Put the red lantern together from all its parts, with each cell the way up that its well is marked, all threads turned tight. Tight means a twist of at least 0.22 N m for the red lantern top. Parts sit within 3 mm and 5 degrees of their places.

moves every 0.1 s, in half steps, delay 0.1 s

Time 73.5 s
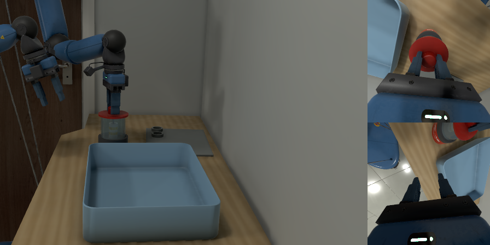C516 R407588610534594501594466497046e311557607 L449601637500600499478500598035e391555690

L501502498500608500500
L501502498500608500500
L501502498500606500500
L501502498500606500500
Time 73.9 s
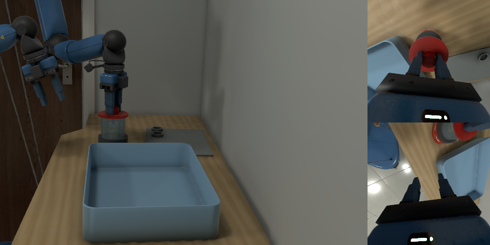C516 R407588610534594501594466497046e311557607 L449601637499600500548500588035e391555690

L501502498500608500500
L501502498500608500500
L501502498500608500500
L501502498500608500500
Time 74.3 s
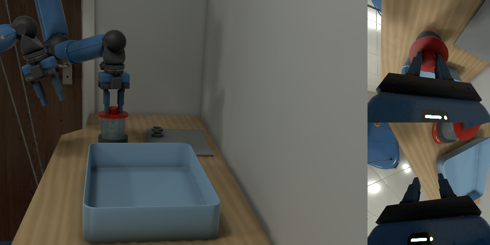C516 R407588610534594501594466497046e311557607 L449601637500600500599500514035e391555690

L499502497500608500500
L499502497500606500500
L499502497500606500500
L498502499500608500500
